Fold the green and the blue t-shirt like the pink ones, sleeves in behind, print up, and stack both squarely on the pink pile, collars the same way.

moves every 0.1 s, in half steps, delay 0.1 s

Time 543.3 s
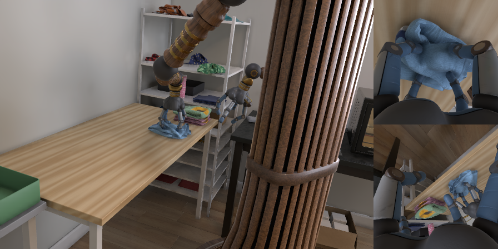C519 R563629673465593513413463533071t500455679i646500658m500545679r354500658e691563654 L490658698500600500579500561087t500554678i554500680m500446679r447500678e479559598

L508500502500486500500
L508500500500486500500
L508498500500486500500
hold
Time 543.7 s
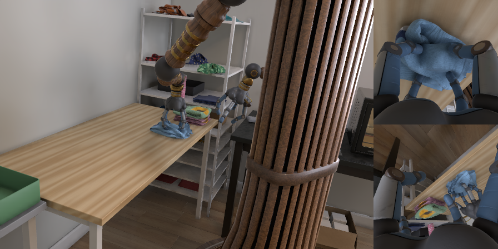C519 R563628673465593513413463533071t500455679i646500658m500545679r354500658e691563654 L492658699500600500572501570087t500554678i554500679m500446679r447500678e481560599

Li500501500
hold
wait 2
L500496498
L500492498
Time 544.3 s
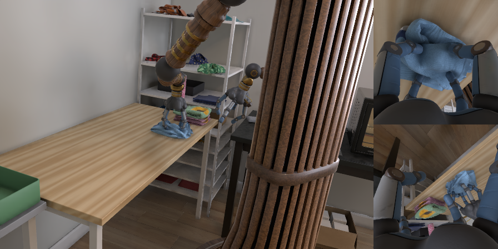C519 R563628673465593513413463533071t500455679i646500658m500545679r354500658e691563654 L493657699500600500570501571087t500554678i554500679m500446679r447500678e482560599

L500490496
L498490496500502500500
L498490496
L500490498500502500500i500499500
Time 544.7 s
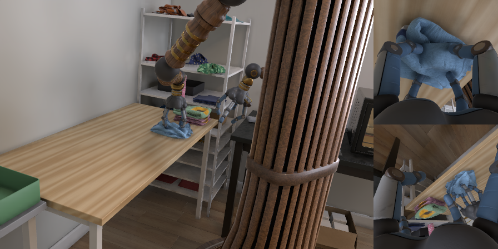C519 R563628673465593513413463533071t500455679i646500658m500545679r354500658e691563654 L492656699500600500571501570087t500554679i554501679m500446679r447500678e481560598

L500494498500506498500
L500498498500510498500
L500498496502514500500
L500498496502516500500
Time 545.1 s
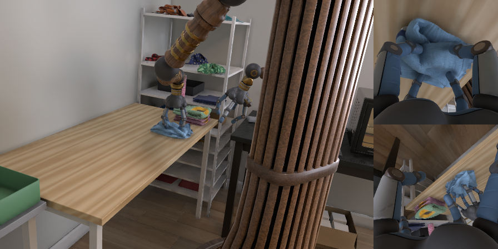C519 R563628673465593513413463533071t500455679i646500658m500545679r354500658e691563654 L492655699500600499574500567087t500554679i554500679m500446679r447500678e481559598

L498498496500516500500e492490508
L498498496500518500500
L498500496500518500500
L498498496500518500500
